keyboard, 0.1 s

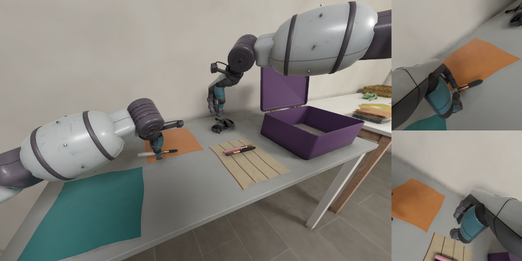R 91 214 598, 0 100 1, -32 -1 95, 34, tips 21 31 153, 30 85 154, 5 86 154. L -162 376 492, 0 100 1, 35 1 -94, 4, tips 24 -40 133, 27 -73 135, 8 -56 79. Base. Head -16 28. Camera 1213, 0 47 88, 100 0 0

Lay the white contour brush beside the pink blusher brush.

R> x1 L> x4 B -2 -9 0.2
